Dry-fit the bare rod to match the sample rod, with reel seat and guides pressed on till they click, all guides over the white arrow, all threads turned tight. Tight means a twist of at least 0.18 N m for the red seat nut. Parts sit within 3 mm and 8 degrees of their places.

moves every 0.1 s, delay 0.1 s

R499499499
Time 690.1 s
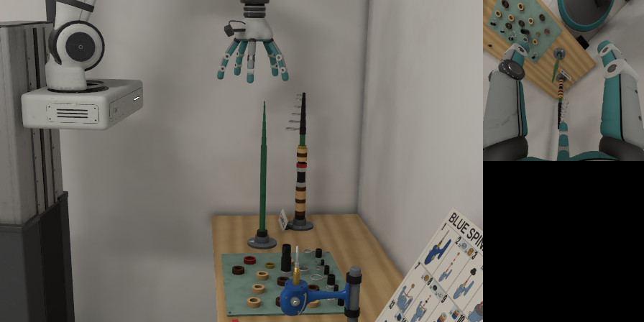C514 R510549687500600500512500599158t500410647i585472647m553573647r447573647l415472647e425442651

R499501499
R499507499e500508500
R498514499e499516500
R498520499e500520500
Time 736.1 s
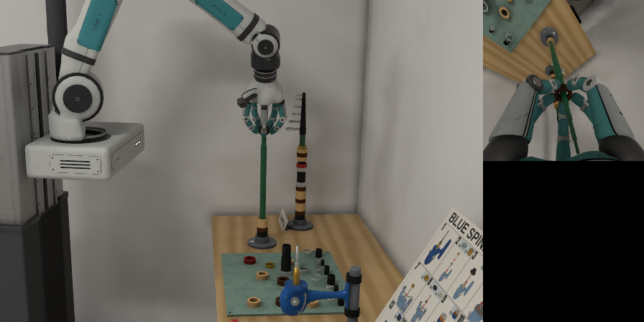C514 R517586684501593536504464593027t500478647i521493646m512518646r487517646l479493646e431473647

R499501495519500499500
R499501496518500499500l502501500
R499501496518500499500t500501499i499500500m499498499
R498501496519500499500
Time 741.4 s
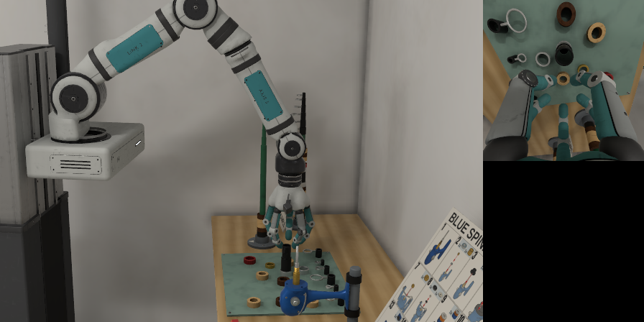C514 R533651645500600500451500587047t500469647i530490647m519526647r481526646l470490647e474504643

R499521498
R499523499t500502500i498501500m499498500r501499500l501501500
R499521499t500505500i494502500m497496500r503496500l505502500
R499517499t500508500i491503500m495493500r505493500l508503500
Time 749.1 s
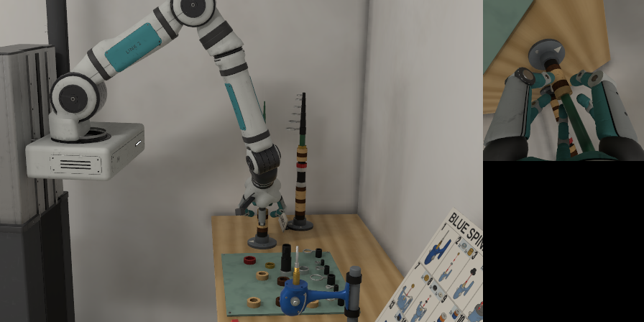C514 R517643683502576565504435576052t500463647i530490647m519526646r481526646l470491647e473503642

R498490478496500500500t500508497i490503497m494492497r506492497l510503496
R498488465492500500500t500502500i499500500m499499500r501499500l501501500
R497488455489500500500i504499501m501502501r499502501l497499501
R496491451485500501500m503504502r497504502l494498502
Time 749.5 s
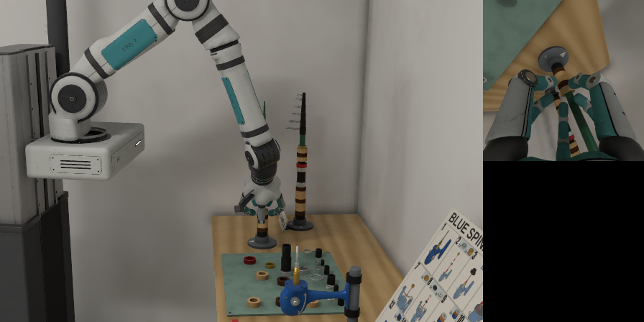C514 R517640673503581559504441581039t500471645i524492645m516521645r484521645l476492645e469499638

R495497451482500501500i503499501
R495500453481500501500
R496500453480500501500
R496500453480500501500
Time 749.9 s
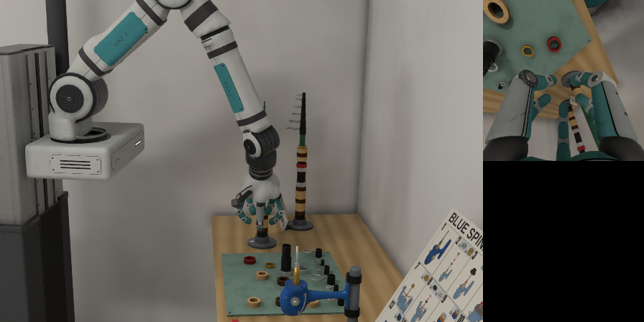C514 R515639651502593538504462592046t500469647i530490647m518525647r482525647l470490647e463492634

R495500453481500501500
R495501452482500501500
R495502450483500501500
R495502448489500500500
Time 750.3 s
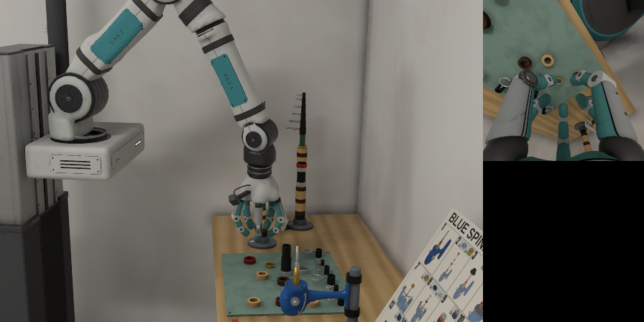C514 R513639630500599511505489599046t500469647i530490647m518525647r482525647l470490647e460490631

R495502446495500500500
R494503444
R494504445498500500500
R495508449
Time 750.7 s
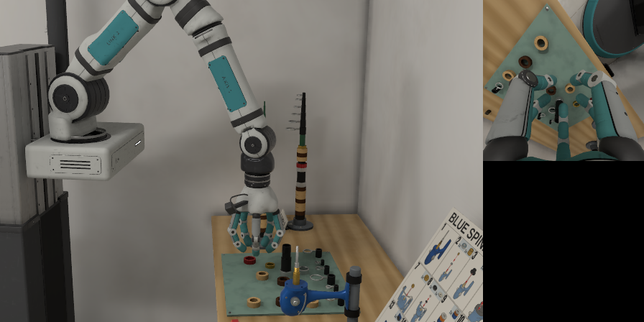C514 R511641606500600501505499600046t500469647i530490647m518525647r482525647l470490647e460492622

R496514456
R497520473
R498522489
R499514498
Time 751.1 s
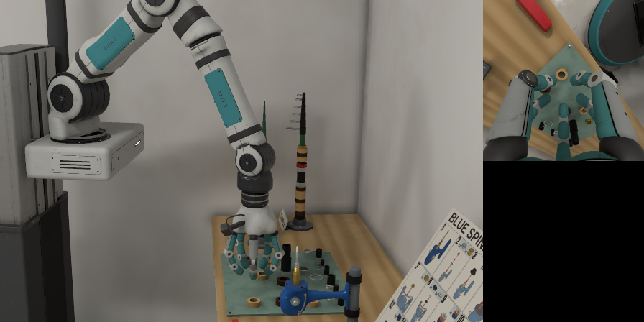C514 R509647588500600501505499600046t500469647i530490647m518525647r482525647l470490647e461498611

hold
R499499500500500500500
hold
hold
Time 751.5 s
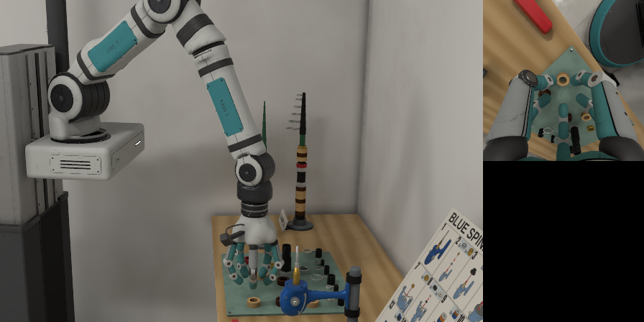C514 R509651587500600500505500600046t500469647i530490647m518525647r482525647l470490647e463500610

R499507501
R500515501
R500521500
R500523500t500502500i498501500m499498500r501498500l502501500
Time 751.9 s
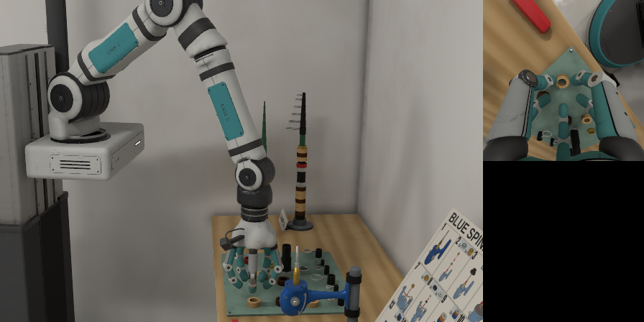C514 R509654587499600500505500600046t500469647i530490647m518525647r482525647l470490647e465503609

R499521500t500506500i495502500m496495500r503496500l505502500
R499517500t500509500i492503500m495493500r505493500l508503500
R499509500t500506500i490503500m496495500r506492500l510503500
R499502500t500506500i494502500m496495500r503496500l505502500
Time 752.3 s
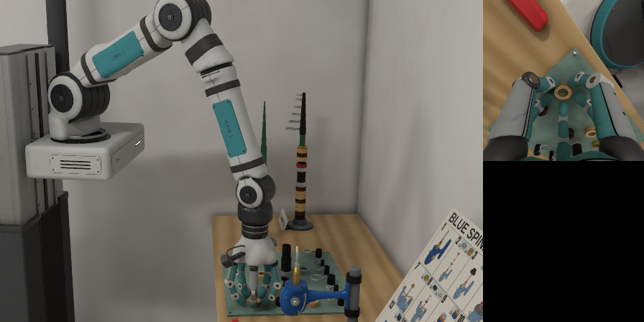C514 R510664587500600500505500600037t500474647i526492647m516521647r484522647l474492647e469510607

Rt500504500i495501500m497496500r503496500l505501500
R499498500t500504498i496501497m497496497r503496497l504501497
R499489500t500504497i494502496m496495496r504494496l506502496
R499477501
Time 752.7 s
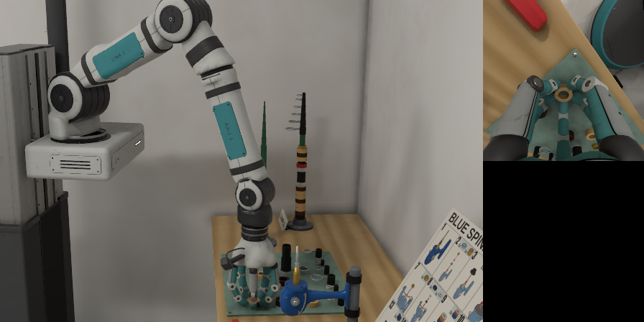C514 R510664587500600500505500600028t500479647i520493647m513518647r487518647l479493647e470510607

R499463502r504496497
R500453504m497496498l505501498
R500450511
R500450518
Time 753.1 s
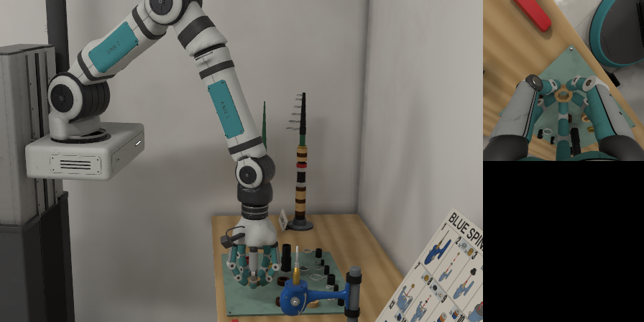C514 R510649588500600500505500600027t500479646i520494646m513517646r487517646l480494646e463499611

R501453525
R502457530
R502460534
R502461537
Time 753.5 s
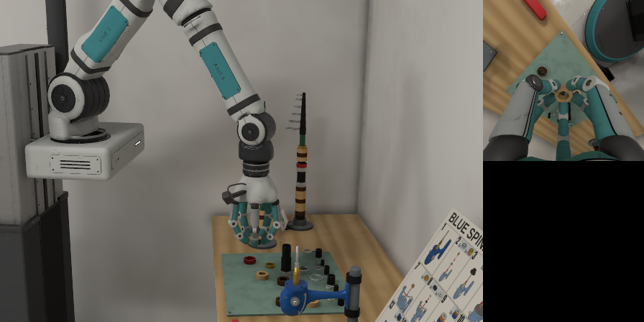C514 R510629598500600500505500600027t500479646i520494646m513517646r487517646l480493646e452486622

R502462538
R502462538
R503462537
R503462537
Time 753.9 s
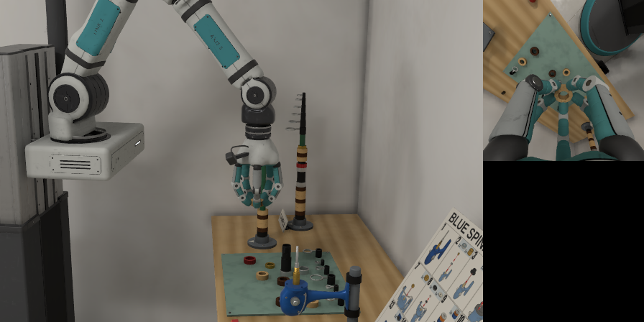C514 R512612615500600500505500600027t500479646i520494646m513517646r487517646l480493646e441477632

R502463537
R502462537
R503462537
R502462538
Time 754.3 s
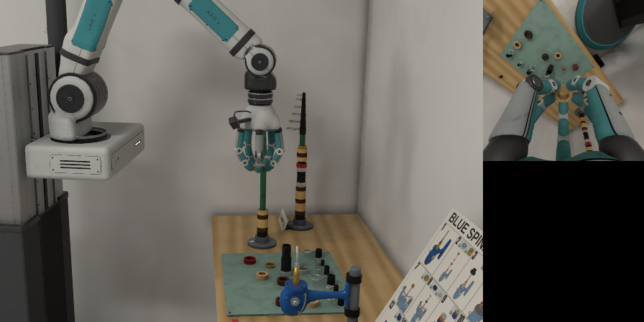C514 R513595632500600500505500600027t500479646i520494646m513517646r487517646l480493646e430473639

R502462537
R502462537
R503462537
R503463537
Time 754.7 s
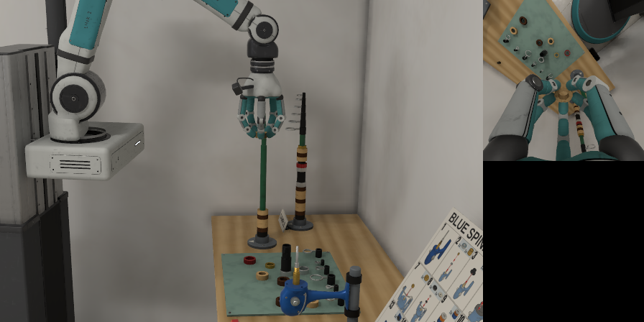C514 R515578650500600500505500600027t500479646i520494646m513517646r487517646l480493646e423471643

R502465538
R502468540
R503475543
R503484544
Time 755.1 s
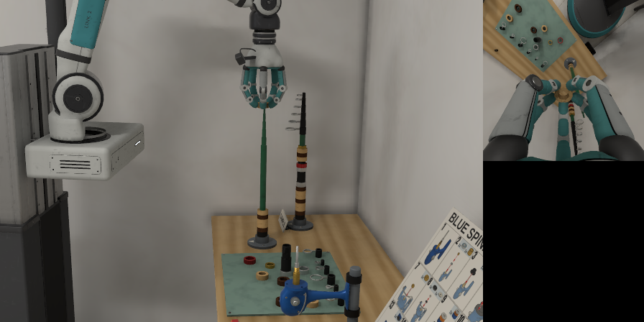C514 R516563667500600500505500600027t500479646i520494646m513517646r487517646l480493646e421470645

R502493537i496501498r503495498l504502498
R501499526
R500500513
hold
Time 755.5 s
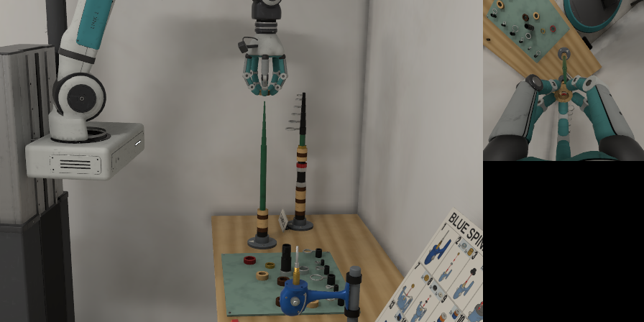C514 R518559684500600500505500600027t500479646i520493646m513517646r487517646l480494646e425472649

hold
hold
hold
hold
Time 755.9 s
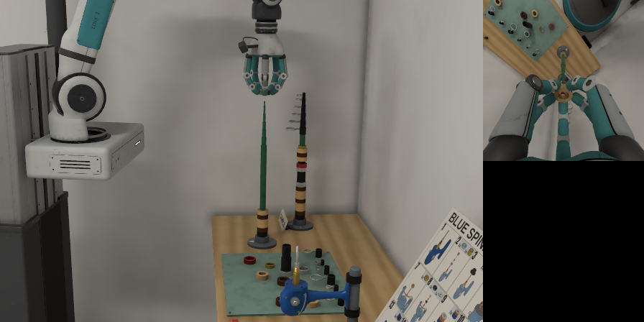C514 R518559685500600500505500600027t500479646i520493646m513517646r487517646l480494646e425472650

hold
R499499498
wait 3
R498510499i497501499r503497498l504501499
R498521499t500503499m497497498l503500499
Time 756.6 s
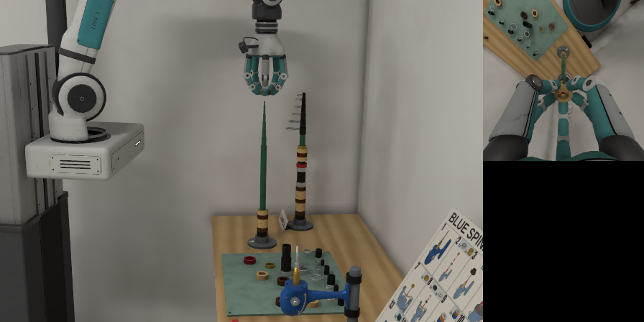C514 R518559685500600500505500600027t500479646i520493646m513517646r487517646l480494646e425472649

R498528498503500500500i498501499
R498532497508500499500t500502499m498498499r502498499l502501499
R498532496513500499500
R498530495516500499500
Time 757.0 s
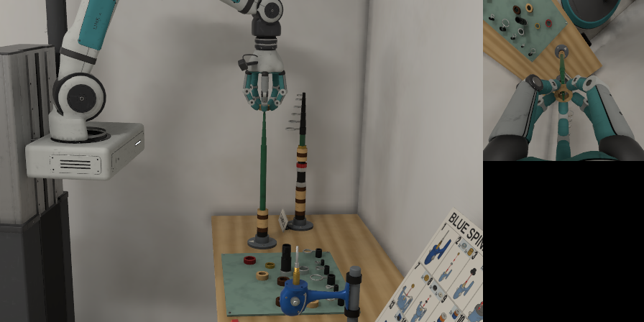C514 R518571685500600506505494600027t500478646i520493646m513518646r487517646l479493646e427472650

R498529495517500499500i498500500
R498527496518500499500
R499518496518500499500
R499507495518500499500l502500499
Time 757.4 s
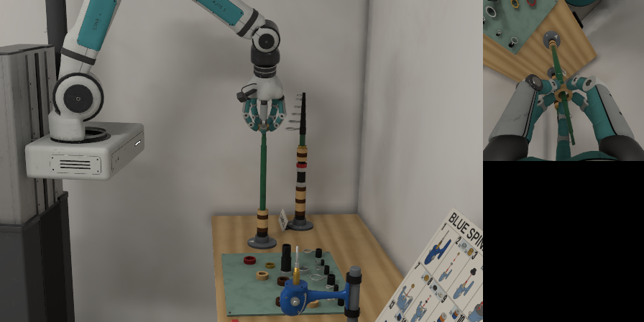C514 R517584684501595531504469595028t500478646i521493647m513518646r487517646l479494646e431473647

R499502495518500499500
R498501495518500499500
R498501496518500499500
R498501496518500499500
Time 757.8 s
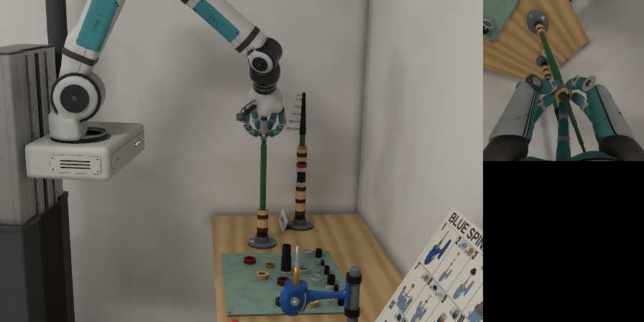C514 R517587683502583556504444583028t500479646i520493647m513518647r487518647l479494646e434474643

R498502496517500499500
R498503496517500499500
R499507496515500500500i499501499
R499512497511500500500
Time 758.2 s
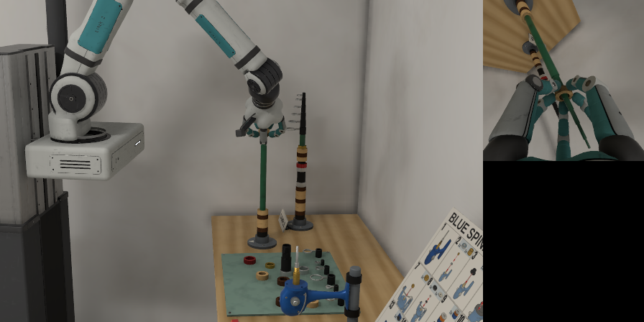C514 R517587683504566575503425566029t500479646i520493647m514519647r486519647l479494646e440477639

R498520498506500500500t500500501l501501499
R498524499i498500499l502501499
R498525499t500501500i498500499m499498499
R498527499499500500500t500500499l501500500
